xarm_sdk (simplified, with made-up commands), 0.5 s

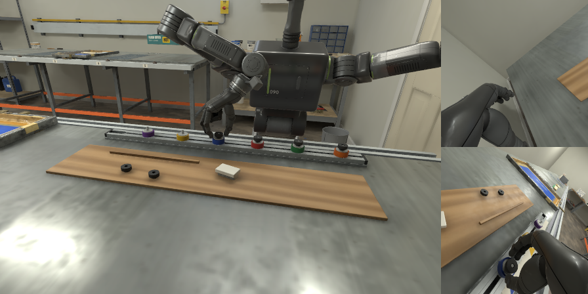R 473 -199 46, 0 0 -100, 30 -96 0, 32, tips 12 23 124, 24 69 125, 7 70 125, -9 40 61, -22 39 55. L 504 383 332, 0 -1 -100, -100 0 0, 96, tips 15 12 123, 21 -106 124, 4 -106 125, -13 -107 122, -28 -104 102. Base. Camera 1186 -51 337, -89 -17 -42, -20 98 2
right.set_servo_cartesian([473.2, -199.2, 45.5, 179.9, 0.3, 17.2])
right.set_gripper_position(279)
right.move_thumb(11.9, 22.9, 123.7)
right.move_index(23.9, 69.3, 125.3)
right.move_middle(6.9, 69.6, 125.2)
right.move_ring(-9.4, 39.8, 61.0)
right.move_little(-21.9, 39.5, 55.1)
left.set_servo_cartesian([503.9, 383.4, 332.5, 180.0, -0.3, -90.0])
left.set_gripper_position(850)
left.move_thumb(15.1, 12.0, 123.1)
left.move_index(21.1, -105.7, 124.2)
left.move_middle(4.0, -106.2, 125.3)
left.move_ring(-12.5, -106.9, 121.5)
left.move_little(-28.1, -104.4, 102.2)
base.move(0.0, 0.0, 0.0)

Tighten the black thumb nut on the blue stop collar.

right.set_servo_cartesian([472.0, -199.0, 45.8, 179.9, 0.0, 62.4])
right.set_gripper_position(273)
right.move_thumb(14.6, 24.0, 123.9)
right.move_index(24.2, 69.3, 125.4)
right.move_middle(5.9, 69.6, 125.2)
right.move_ring(-9.5, 40.1, 65.4)
right.move_little(-21.5, 39.4, 58.8)
left.set_servo_cartesian([503.5, 382.0, 333.1, 180.0, -0.2, -90.0])
